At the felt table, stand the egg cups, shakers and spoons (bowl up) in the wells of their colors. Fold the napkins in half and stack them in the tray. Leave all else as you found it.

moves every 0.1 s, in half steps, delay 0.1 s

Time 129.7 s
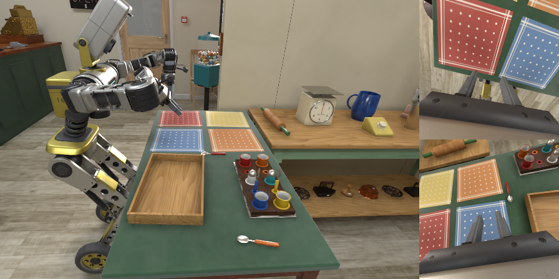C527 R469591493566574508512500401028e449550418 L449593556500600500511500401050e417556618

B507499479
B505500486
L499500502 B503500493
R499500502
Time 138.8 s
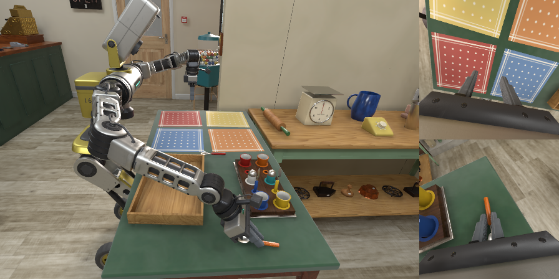C527 R538631359566574490485500401010e436568382 L477593555500600500508500400050e447556618

R500498500500500500496
hold
R500500500
hold
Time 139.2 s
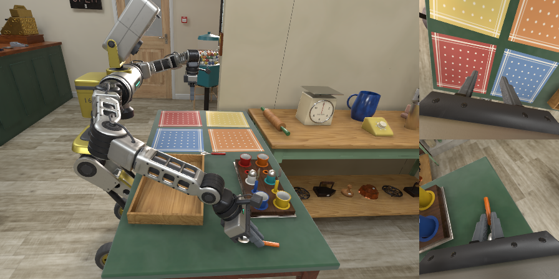C527 R538631359566574490485500401010e436568382 L477593555500600500508500400050e447556618

hold
R498480499
R497460501
R495436502
R493422501
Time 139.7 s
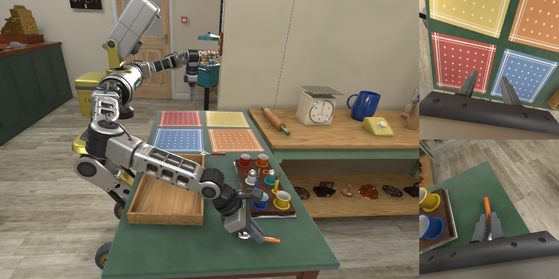C527 R538625359566574490485500401010e434567381 L477593555500600500508500400050e447556618

R493412501
R493412501498500499500
R492414508494494499500
R490420513488488502500
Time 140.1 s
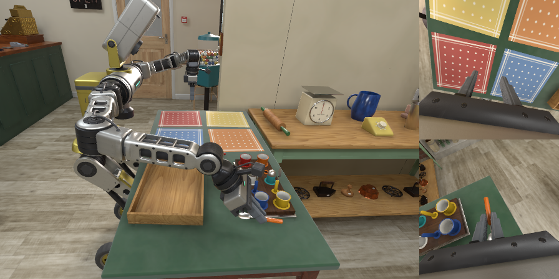C527 R536607360567574489485499401010e430564380 L477593555500600500508500400050e447556618

R492446523481480503500
R493472527478474501500
R492486529476472500500
R492488529475472502500
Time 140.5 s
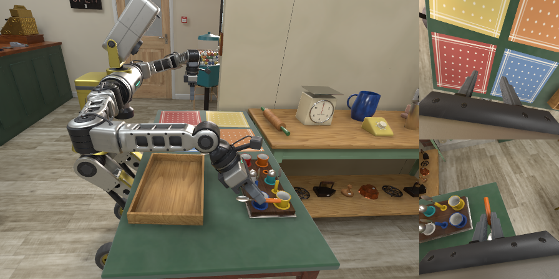C527 R534597364567573490501485401010e427563379 L477593555500600500508500400050e447556618

R494488530475472502500
R494490530477472503500
R492490529477472503500
R491490531476470500500
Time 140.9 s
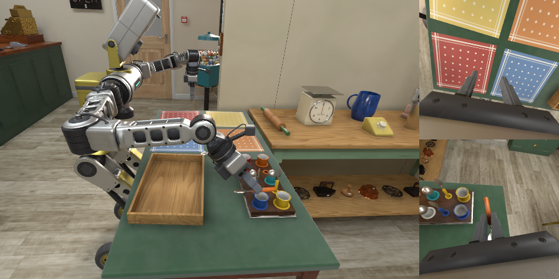C527 R533594371568573490522467408010e424563378 L477593555500600500508500400050e447556618

R491488531476470500500
R494488530475472502500
R494488530475472502500
R491490531475472502500
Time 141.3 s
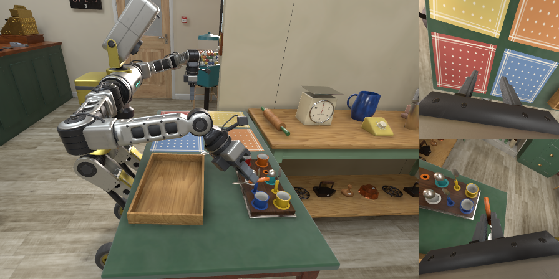C527 R531592377569572492541451423010e422563378 L477593555500600500508500400050e447556618

R492490529476472500500
R494490530476472500500
R492490529475472502500
R491488531475472502500
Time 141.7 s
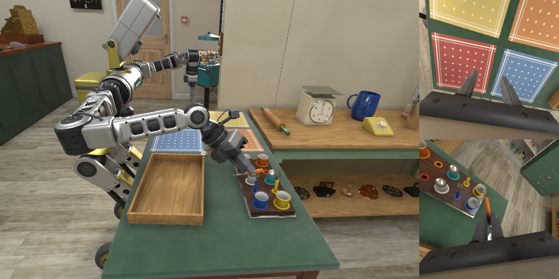C527 R529589384570571493556439443010e420563377 L477593555500600500508500400050e447556618

R491488531477472503500
R492490529477472503500
R494490530475472502500
R493488532476472500500
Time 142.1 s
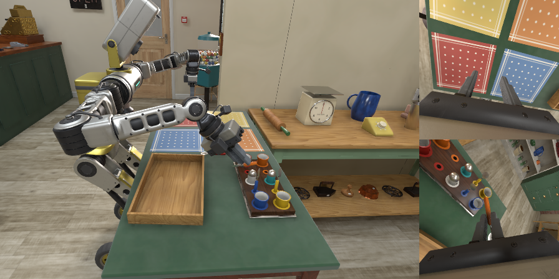C527 R527587390570571495566432468010e420563377 L477593555500600500508500400050e447556618

R494490530476472500500
R496492529475472502500
R502496529473472501500
R508498532474472500500
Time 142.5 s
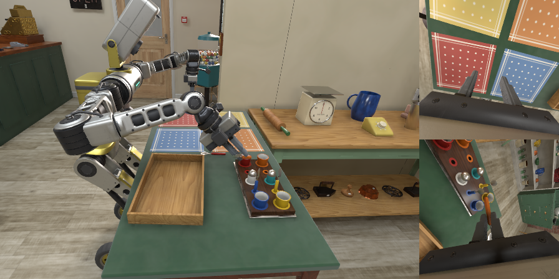C527 R526585397571571496571429496010e420562377 L477593555500600500508500400050e447556618

R513502530475472498500
R518502529475474498500
R520504530474474500500
R519504532474474500500
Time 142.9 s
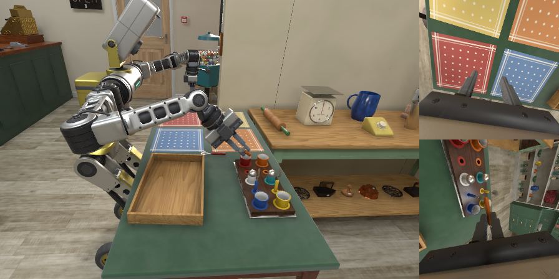C527 R529585403572569497568431524010e424562378 L477593555500600500508500400050e447556618

R520504530475474498500e523492508
R520504530475472498500e520492509
R518502529475472498500e521492507
R518502529474474500500
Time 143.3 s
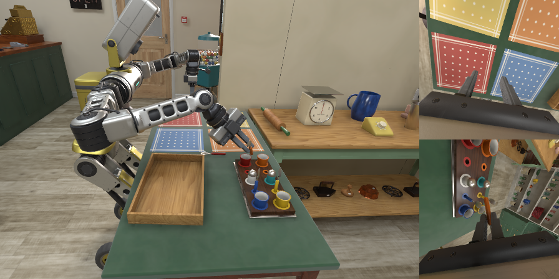C527 R534586410573568499560437550010e429561379 L477593555500600500508500400050e447556618

R520504530474474500500
R519506532474472500500
R517504531475472498500
R518502529473474497500
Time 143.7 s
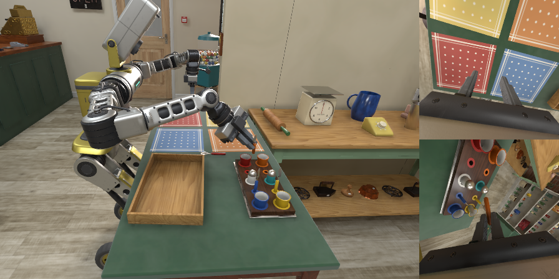C527 R538587417574568500547449572010e434560381 L477593555500600500508500400050e447556618

R520504530473474497500
R520504530474474500500
R518504529474474500500
R518504529474472500500
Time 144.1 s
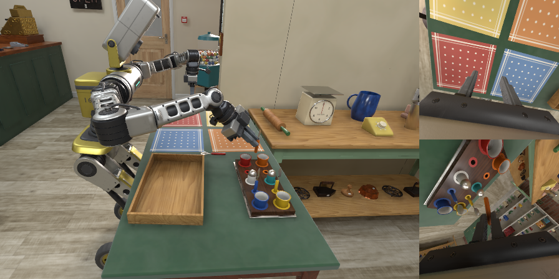C527 R541588422574567501532462587010e440559383 L477593555500600500508500400050e447556618

R519504532475472498500
R519502532475474498500
R518504529475474498500e524488515
R520506530474474500500
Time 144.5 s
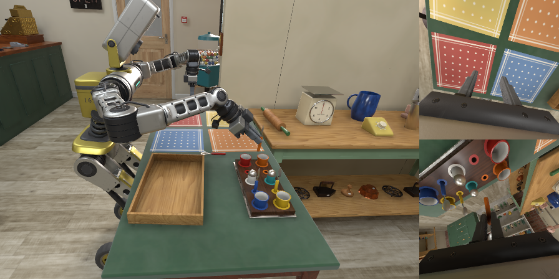C527 R546589430575567504511483598010e445558386 L477593555500600500508500400050e447556618

R528518530477474499500
R536538527478478499500
R540558518487488499500
R540570509
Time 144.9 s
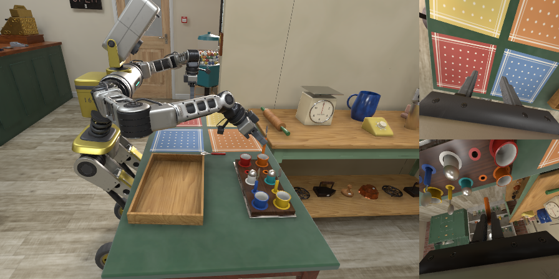C527 R552594436574567505493499600010e452557391 L477593555500600500508500400050e447556618

R529572504
R515564500500500500500
R504550500
R501534498
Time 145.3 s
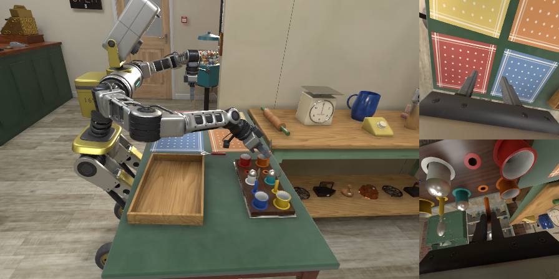C527 R558609436574567505493500600010e457562394 L477593555500600500508500400050e447556618

R500518500
hold
R499500502
hold
R500500500
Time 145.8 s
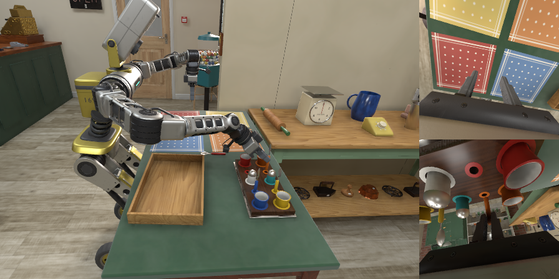C527 R558612437574567505493500600010e457564395 L477593555500600500508500400050e447556618

R500502500
R499504497
R499508497
R499510497498500499500
R500512500
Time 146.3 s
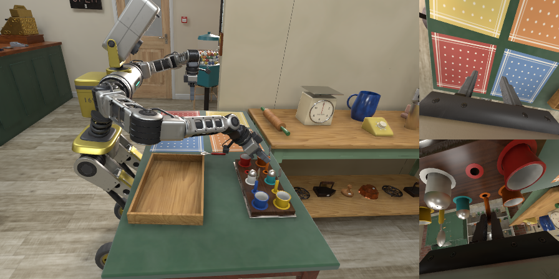C527 R558613436574567505493500600010e457564395 L477593555500600500508500400050e447556618

R500512500
R500512500
R500512500
R500512500
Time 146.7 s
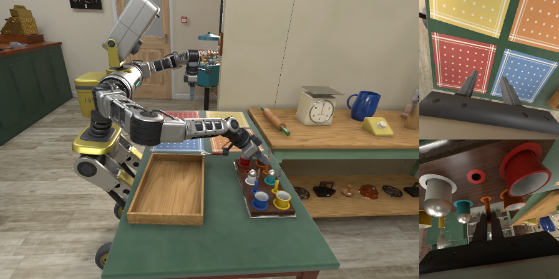C527 R558616436574567505493501600010e457565395 L477593555500600500508500400050e447556618

R500510500
R500510500
R500508500
R500506500
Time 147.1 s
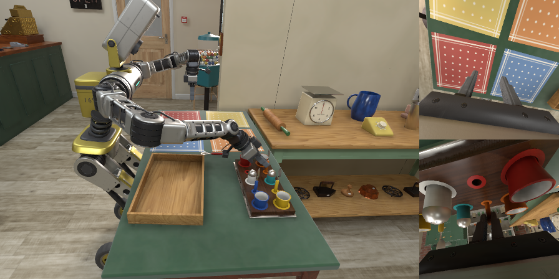C527 R558618436574567505493501600010e458566395 L477593555500600500508500400050e447556618

R500504500
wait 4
R501502498
hold
hold
hold
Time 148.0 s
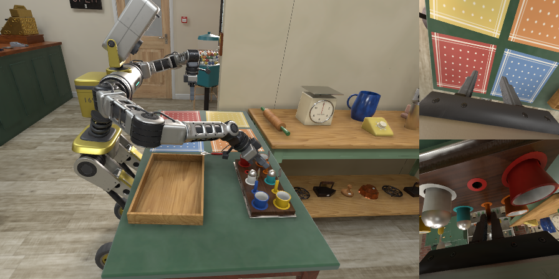C527 R558619436574567505493501600010e458566395 L477593555500600500508500400050e447556618

R500502500500500500518
hold
R500502500
hold
hold
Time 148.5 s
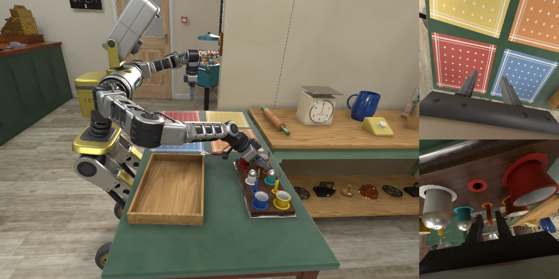C527 R558619436574567505493501600028e458567395 L477593555500600500508500400050e447556618

hold
hold
hold
R500498500
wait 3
R487488499
R470474498
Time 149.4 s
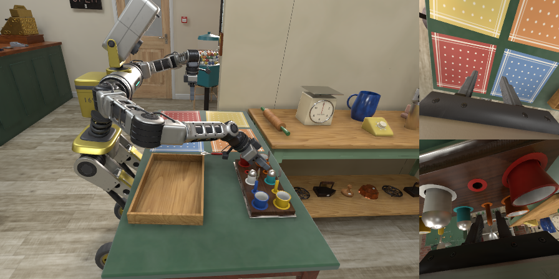C527 R558619436574567505493501600028e458566395 L477593555500600500508500400050e447556618

R454460500
R441454505
R430460515501500503500
R425472526500500504500
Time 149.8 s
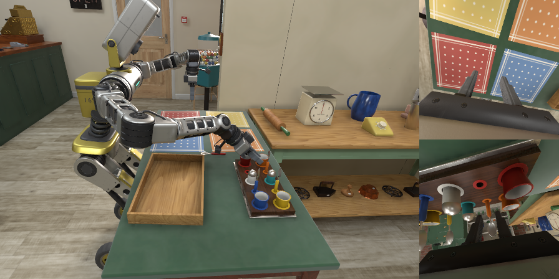C527 R548612436575566505493501600028e451564390 L477593555500600500508500400050e447556618

R424482535499500506500e475488487
R423488541499502506500e484488491
R427494549499502506500
R430500555501502507500
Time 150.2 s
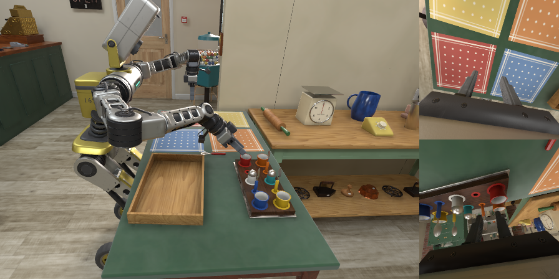C527 R532607443572569505493500600028e445562386 L477593555500600500508500400050e447556618

R442506564501502507500
R454514571499502506503
R460518577500502504500
R462520577500502504500
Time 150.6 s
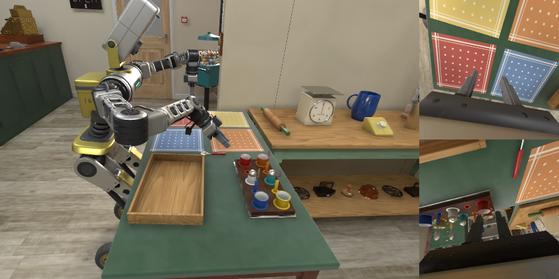C527 R519608456569572504495500600031e450562389 L477593555500600500508500400050e447556618

R464526574500502504500
R466532568500502504500e556506553
R475544548
R486552527
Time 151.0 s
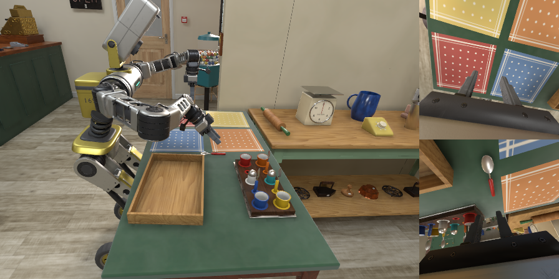C527 R512613472567574503497500600031e463563400 L477593555500600500508500400050e447556618

R493548510
R497534503500500500500
R500518500
R500506500
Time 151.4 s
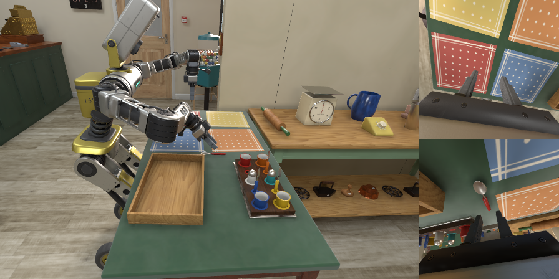C527 R509622476567574502497500600031e466568404 L477593555500600500508500400050e447556618

hold
hold
hold
R500504500
R500508500500500500497
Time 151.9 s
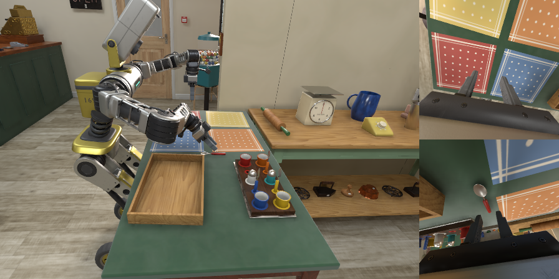C527 R509623476567574502497500600031e466568404 L477593555500600500508500400050e447556618

R500510500
R500510500
R500512500
R501512498
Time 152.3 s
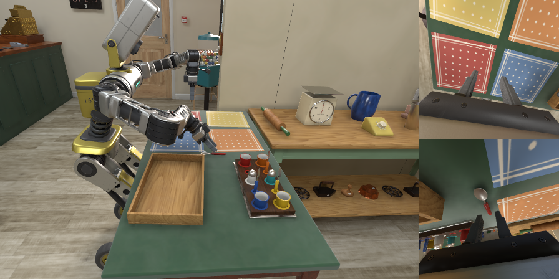C527 R509626476567574502497500600028e466569404 L477593555500600500508500400050e447556618

R501512498
R501512498500500500497
R500512500
R500512500
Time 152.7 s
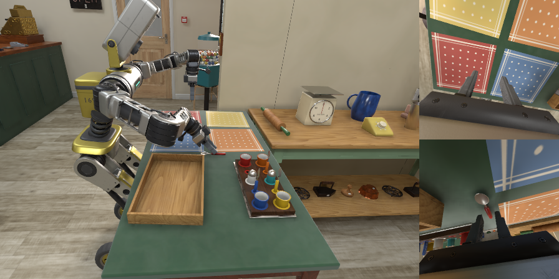C527 R510628475567574502497500600025e466570404 L477593555500600500508500400050e447556618

R500512500
R500510500
R500506500
R500504500
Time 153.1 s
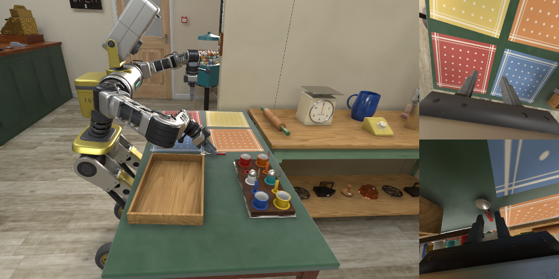C527 R510630475567574502497500600025e466572404 L477593555500600500508500400050e447556618

R500502500500500500497
R500500500500500500497
hold
hold
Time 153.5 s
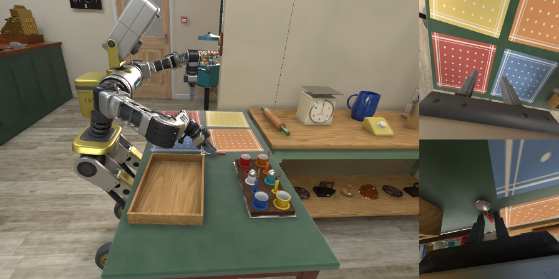C527 R510631475567574502497500600022e466572405 L477593555500600500508500400050e447556618

hold
R500500500500500500492
hold
R500500500500500500494
hold
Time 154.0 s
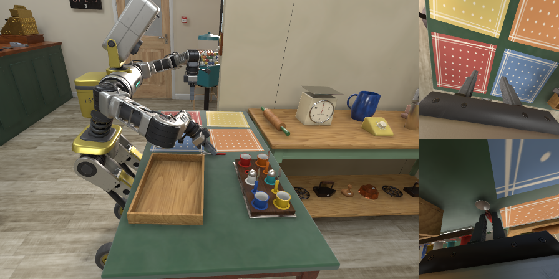C527 R510631475567574502497500600010e466572404 L477593555500600500508500400050e447556618

R500500500500500500496
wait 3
R500480500
R500458500
R500436500
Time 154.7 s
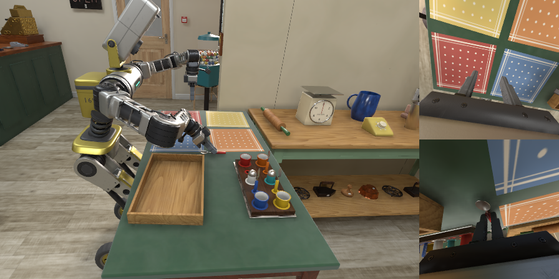C527 R510628475567574503497500600010e466571404 L477593555500600500508500400050e447556618

R500422500
R500412500500502500500
R501412498502504501500
R503426493511512500500
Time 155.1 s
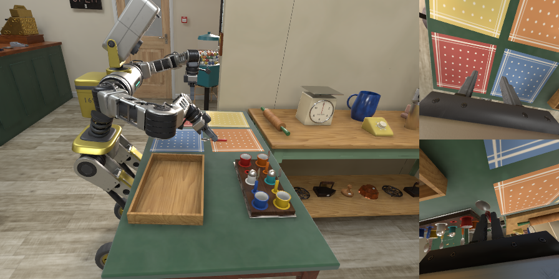C527 R510611475567574502497499600010e465564403 L477593555500600500508500400050e447556618

R507446488520520500500
R510470482524526500500
R512486483526528500500e487500485
R510494482526528500500e486498487
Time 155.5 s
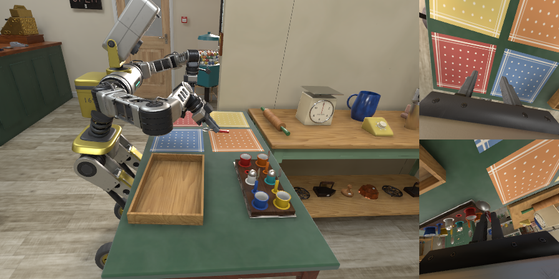C527 R511601473567574503513485598010e463559400 L477593555500600500508500400050e447556618

R510494482527528499500e486502487
R510494482527528499500e485508485
R510494482526526500500
R510494482526526500500
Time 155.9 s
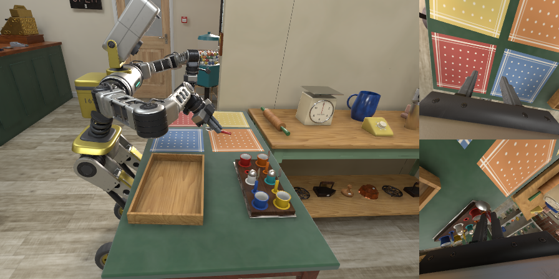C527 R513600469568573503532466588010e460560397 L477593555500600500508500400050e447556618

R510492482526528500500
R510494482526528500500
R510494482527528499500
R508494482525528498500
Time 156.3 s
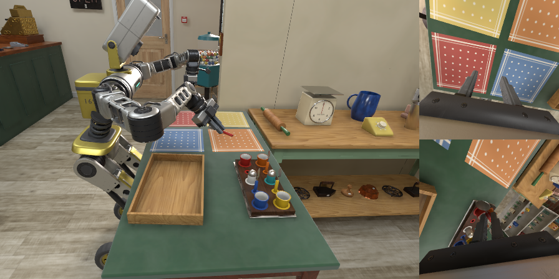C527 R515598465568573504549450572010e457562394 L477593555500600500508500400050e447556618

R508494482524528500500
R510494482526528500500
R510494482526526500500
R508494482526526500500
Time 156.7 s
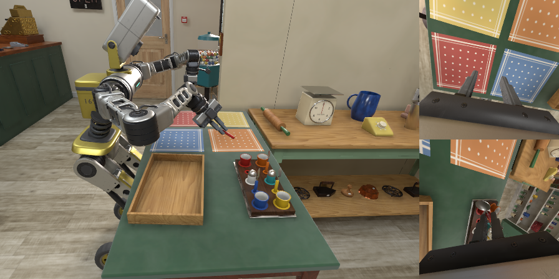C527 R517597461569572503562438549010e454563392 L477593555500600500508500400050e447556618

R510494482527528499500
R510492482527528499500
R510494482526528500500
R510494482526528500500
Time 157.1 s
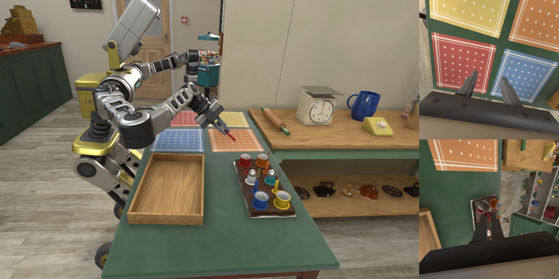C527 R519595457570571503569431522010e452564390 L477593555500600500508500400050e447556618

R510496482526526500500
R512496483527526499500
R514498482529526499500
R514500482528526501500
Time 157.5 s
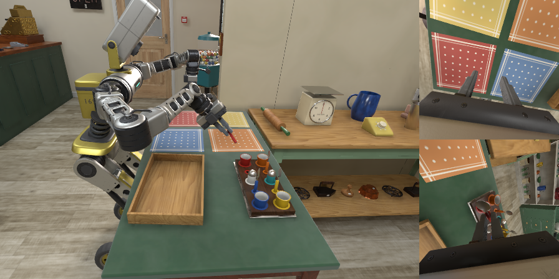C527 R522594454571570503570429494010e450565389 L477593555500600500508500400050e447556618

R514500482528526501500
R513500484528526501500e490496493
R514500482526526500500
R514500482527526499500
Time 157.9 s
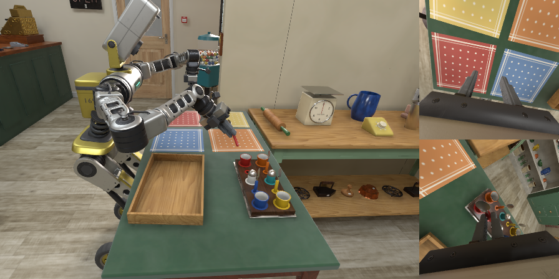C527 R525594450571570504567434466010e447566388 L478593555500600500508500400050e447556618

R514502482529526499500
R514498482529526499500
R514498482528524501500
R516500483528524501500
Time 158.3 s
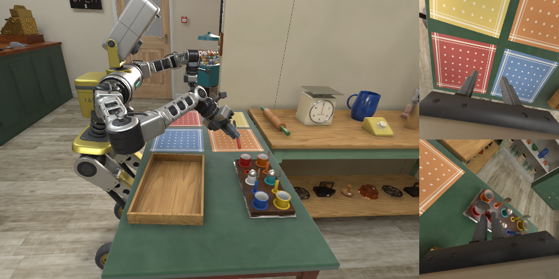C527 R528595446572569505558444441010e445566386 L477593555500600500508500400050e447556618

R516500483528526501500
R514500482528526501500
R514500482526526500500
R514500482527526499500
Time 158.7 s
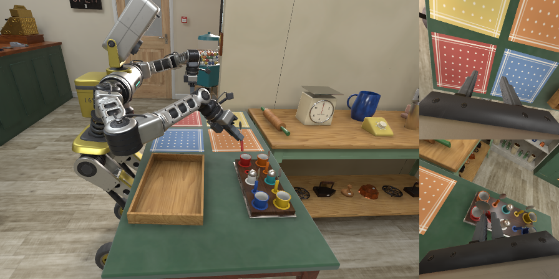C527 R531594442572569506545459420010e444567386 L477593555500600500508500400050e447556618

R514500482529526499500
R514500482528526501500
R514498482528526501500
R515500485528526501500
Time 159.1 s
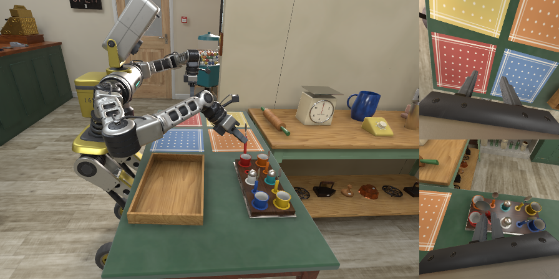C527 R534594438573568506528478407010e443568385 L477593555500600500508500400050e447556618

R514506482526526500500
R513528484524522500500
R515550487520518500500
R510564491511510500500
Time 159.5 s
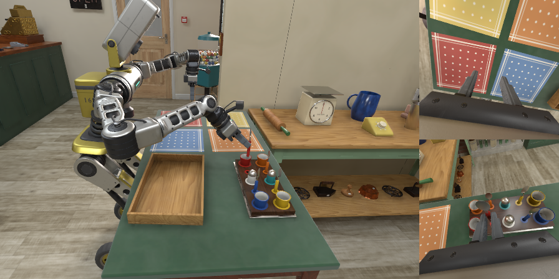C527 R537598435574567505511496401010e443569385 L477593555500600500508500400050e447556618

R506562496
R503550499
R502536501500500500500
R502520501
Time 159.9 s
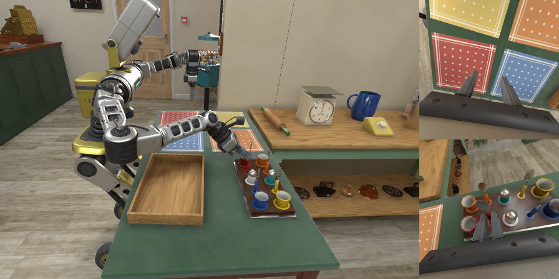C527 R539610434574567505508499400010e442573385 L477593555500600500508500400050e447556618

hold
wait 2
R500500500
R499504502
R499506502e504496502
